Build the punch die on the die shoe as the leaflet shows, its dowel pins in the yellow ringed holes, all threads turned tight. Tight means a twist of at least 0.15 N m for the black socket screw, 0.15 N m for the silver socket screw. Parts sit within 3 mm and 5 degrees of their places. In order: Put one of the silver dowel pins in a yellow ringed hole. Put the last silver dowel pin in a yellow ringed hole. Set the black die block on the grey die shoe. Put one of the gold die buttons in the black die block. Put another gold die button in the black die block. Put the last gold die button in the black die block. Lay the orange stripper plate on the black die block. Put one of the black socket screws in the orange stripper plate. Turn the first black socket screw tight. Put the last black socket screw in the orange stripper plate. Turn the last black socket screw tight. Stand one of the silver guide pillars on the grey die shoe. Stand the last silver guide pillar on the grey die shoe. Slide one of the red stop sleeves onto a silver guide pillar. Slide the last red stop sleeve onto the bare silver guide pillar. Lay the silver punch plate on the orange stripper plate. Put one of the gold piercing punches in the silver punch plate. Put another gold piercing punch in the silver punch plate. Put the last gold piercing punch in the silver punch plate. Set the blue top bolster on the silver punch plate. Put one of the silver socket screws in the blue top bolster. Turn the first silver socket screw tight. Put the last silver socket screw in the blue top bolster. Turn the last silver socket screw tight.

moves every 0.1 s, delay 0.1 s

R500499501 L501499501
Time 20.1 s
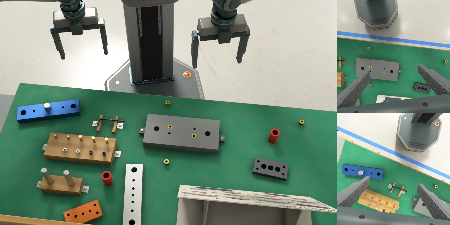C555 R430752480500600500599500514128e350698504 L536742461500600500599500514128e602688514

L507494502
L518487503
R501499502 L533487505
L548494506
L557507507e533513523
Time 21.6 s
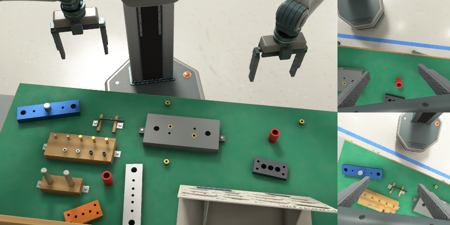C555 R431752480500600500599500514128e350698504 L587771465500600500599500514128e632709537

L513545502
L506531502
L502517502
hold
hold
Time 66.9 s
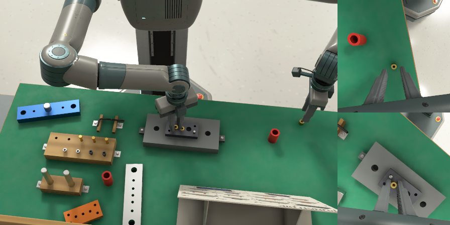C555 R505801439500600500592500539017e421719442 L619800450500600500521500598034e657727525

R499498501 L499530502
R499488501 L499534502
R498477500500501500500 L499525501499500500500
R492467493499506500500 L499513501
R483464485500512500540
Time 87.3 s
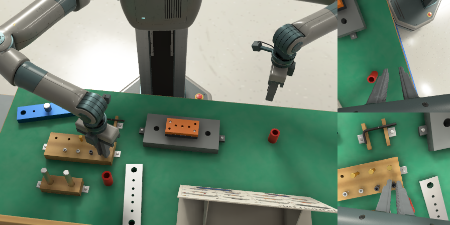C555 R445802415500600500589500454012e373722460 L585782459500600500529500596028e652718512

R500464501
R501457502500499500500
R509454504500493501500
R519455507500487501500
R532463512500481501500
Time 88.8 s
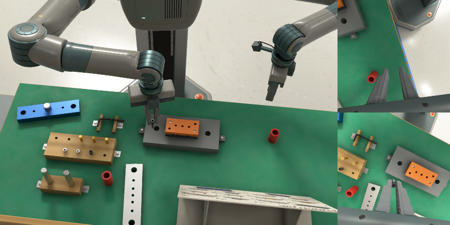C555 R491775430499600500597501525012e408705447 L586782459500600500529500596028e652718512

R553502519500477499500
R553505520500477499500
R553508519499478499500e550505494
R550515519499477499500
R545521517499478500500
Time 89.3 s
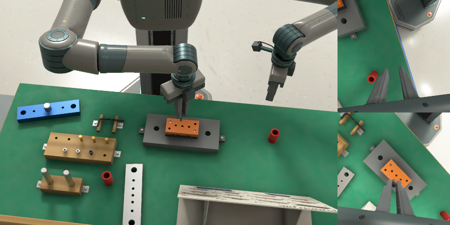C555 R513778438500600500583500556012e429707444 L586782459500600500529500596028e652718511

R531525512500483500500
R517525507500490499500
R505517503500496499500
hold
hold
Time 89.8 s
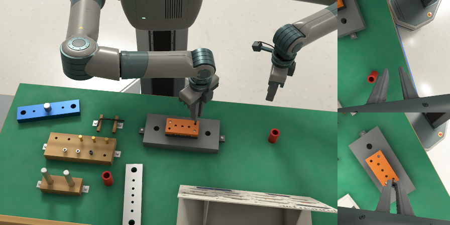C555 R522787441500600500573500568012e437713443 L585782459500600500529500596028e652718511

hold
hold
hold
R499500500
R498502500
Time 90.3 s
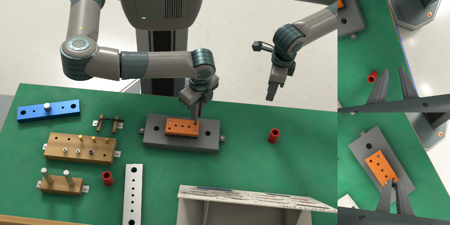C555 R522787441500600500573500568012e437713443 L586782459500600500529500596028e652718511

R498504500
R499505501
R499506501
R499506502
R499507501
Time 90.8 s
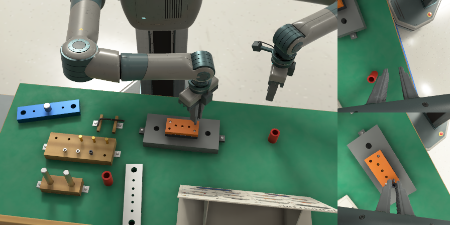C555 R522789441500600500573500568012e437714442 L586782459500600500529500596028e652718511

R499507501
R499507501
R499506501
R499506501
R499506501
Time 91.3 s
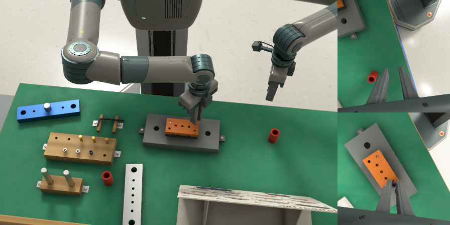C555 R522792441500600500573500568012e437716442 L586782459500600500529500596028e652718511

R499507501
R499507501
R499506501
R499506501
R499505501
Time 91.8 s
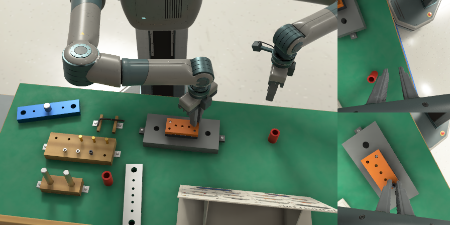C555 R522796441500600500573500568012e437718442 L586782459500600500529500596028e652718511

hold
hold
R500500501500522500500
R500500501500545500500
R500500501500563500500e502493501
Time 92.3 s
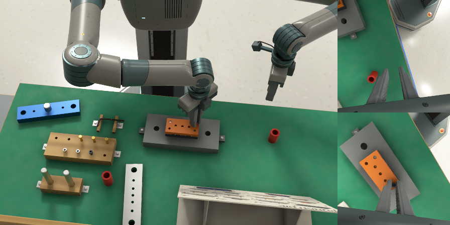C555 R522796441500600500590500544012e437718442 L585782459500600500529500596028e652718511

R500500501500568500500
R500500501499570500500
R500500501499570500500
R500499501499570500500
R500499501500570499500e502493501
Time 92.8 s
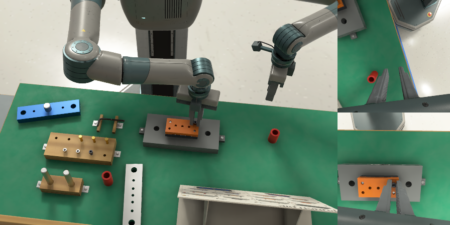C555 R521796441499600500590501456012e438715442 L586782459500600500529500596028e652718511

R500499501500570499500
R500499501500570499500
R500499501499570500500
R500499501499570500500e504490502
R500499501499569500500
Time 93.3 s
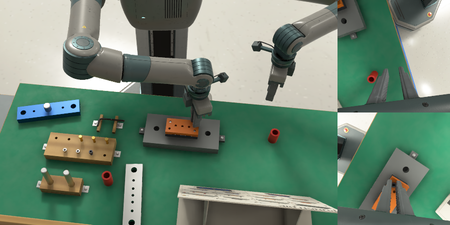C555 R521796441499600500509500400012e439711443 L586782459500600500529500596028e652718511

R500499501499569499500e504487503
R500499501499569499500
R500499501499570499500
R500499501500570500500
R500499501500570500500e507486504
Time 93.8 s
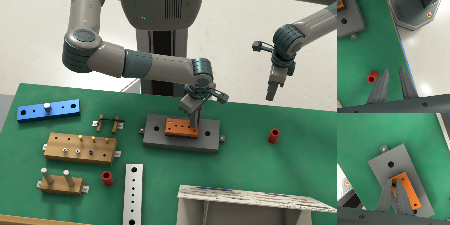C555 R521796441500600500420500440012e440706444 L586782459500600500529500596028e652718511

R500499501500569500500
R500499501499569500500
R500499501499569500500
R500499501500570500500
R500499501500570500500
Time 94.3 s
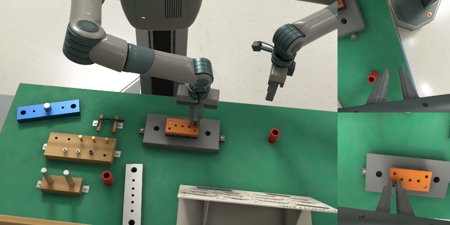C555 R522796441500600500407500536012e442699446 L586782459500600500529500596028e652718511

R500499501500562500500e510484507
R500499501500525500500
R500498501500483500510
R500498501500452500507
R500497501500439500500
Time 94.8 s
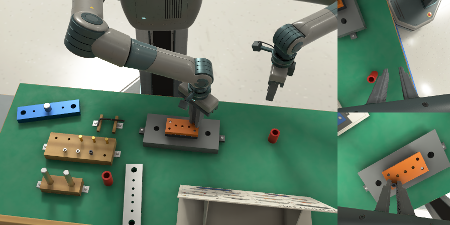C555 R522796441500600500418500558020e443697447 L586782459500600500529500596028e652718511

R498497501500435500500
R498497501500434499500
R499498501500434499500
R499499501500435500500
R499499501500435500500e498513496
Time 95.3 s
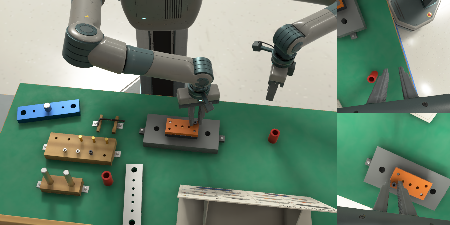C555 R522796441500600500409500458019e440704445 L586782459500600500529500596028e652718511

R499499501500435500500
R499499501500435500500
R499499501500438500500
R499500501500456500500
R499499500500480499481
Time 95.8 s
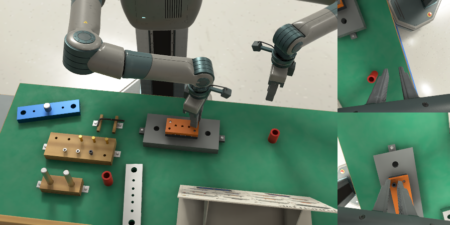C555 R522796441500600500467500406019e439708444 L586782459500600500529500596028e652718511

R499499501500513499500
R499499501500540500500
R499499501500557500500e505488503
R499499501500564500500
R499499502500565500500
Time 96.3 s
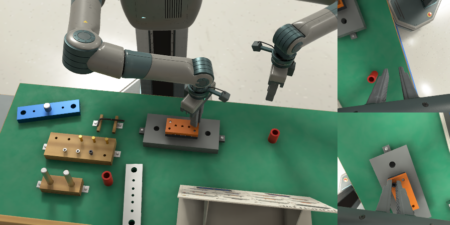C555 R522796440500600500426500433011e440706444 L586782459500600500529500596028e652717511

R499499502500565500500
R500499502500565500500
R500499501500565500500
R500499501500565500500
R500499501499565500500e508484506
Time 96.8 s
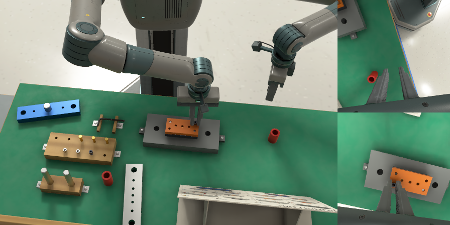C555 R521796441500600500402500522011e441700446 L585782459500600500529500596028e652718511

R500499501499566500500
R500499501500558500500
R500499501500522500500
R500499501500480500510
R500499501500449500508
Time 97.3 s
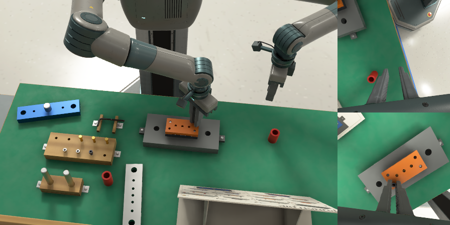C555 R522796441500600500428500570021e443696447 L586782459500600500529500596028e652718511

R499499501500436500500
R499499501500432500500e495517494
R499499501500431500500
R499499501500432499500
R499500501500432500500
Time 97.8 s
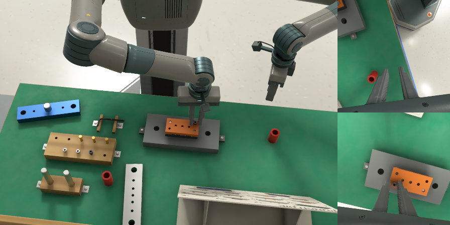C555 R522796441500600500402500480019e441703445 L586782459500600500529500596028e652717511

R499499501500432500500
R499499501500432500500
R499499501500432500500e497513497
R499500501500432500500
R499499501500432500500
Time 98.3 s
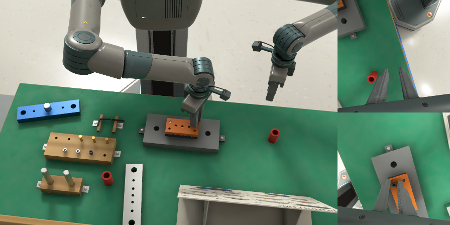C555 R522796441500600500463500407019e439708444 L586782459500600500529500596028e652718511

R499499501500432500500
R499499501500432500500
R499499501500432500500e499511498
R499500501500432500500
R499499501500432500500
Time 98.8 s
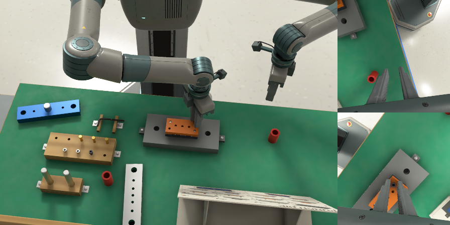C555 R522796441500600500558500419019e438713443 L586782459500600500529500596028e652718511

R499499501500432500500
R499499501500432500500
R499500501500432500500e501508499
R499499501500435500500
R499499501500454500500
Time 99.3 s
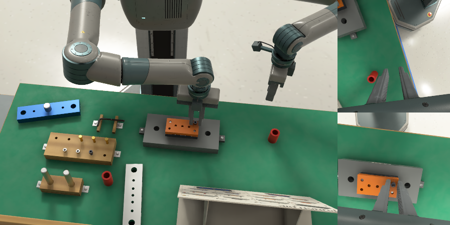C555 R522796441500600500600500504019e437717442 L586782459500600500529500596028e652718511

hold
R499499501500492500500
hold
hold
hold
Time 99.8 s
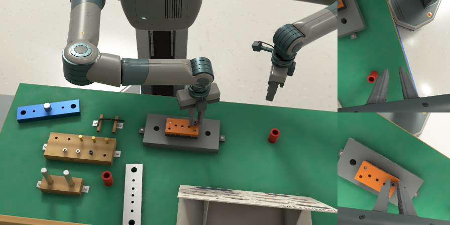C555 R522796441500600500597500525019e437717442 L586782459500600500529500596028e652718511

R499499501500522500482
R498499501500545500500
R500499501500562500500
R500499501500567500500e503492501
R500499501500568500500
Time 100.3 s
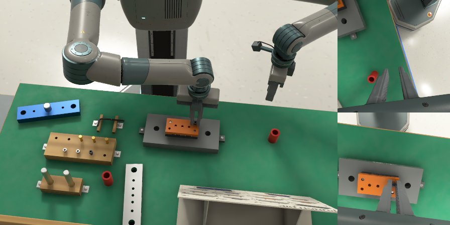C555 R522796441500600500591501458011e438716442 L586782459500600500529500596028e652718511

R500499501499568500500
R500499501499568500500
R500499501499568500500
R500499501500568499500e502490502
R500499501500568499500
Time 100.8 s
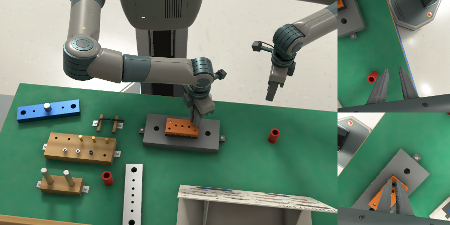C555 R522796441500600501513501401011e438712443 L586782459500600500529500596028e652718511

R500499501499568499500
R500499501499568500500
R500499501499568500500
R500499501500568500500
R500499501499568500500e506486504
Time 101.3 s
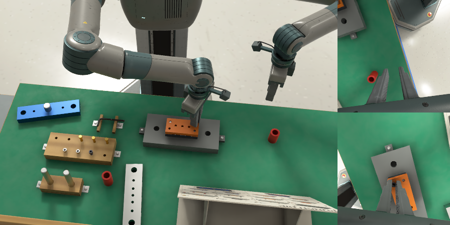C555 R522796441500600500431500428011e439707444 L586782459500600500529500596028e652718511

R500499501499568500500
R500499501499568500500
R500499501500568500500
R500499501500568500500
R500499501500568500500
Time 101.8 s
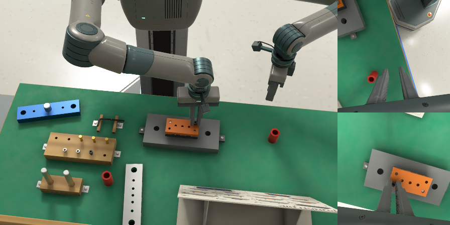C555 R522796441500600500402500519011e441701446 L586782459500600500529500596028e652718511

R500499501499568500500e508483506
R500499501499561500500
R500499501500523500500
R500499501500479500510
R500499501500446499508
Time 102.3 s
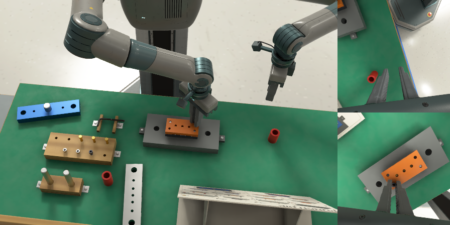C555 R522796441499600500422499563011e443697447 L586782459500600500529500596028e652718511

R500499501500432499500
R500499501500428499500
R500499501500427500500e496516495
R499499501500427500500
R499499501500428500500
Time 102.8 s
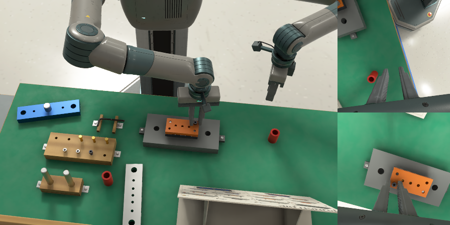C555 R522796441500600500403500475019e441703445 L586782459500600500529500596028e652718511

R498499501500429500500
R498499501500429499500
R499499501500429500500
R499499501500428500500
R499499501500428500500e500511498
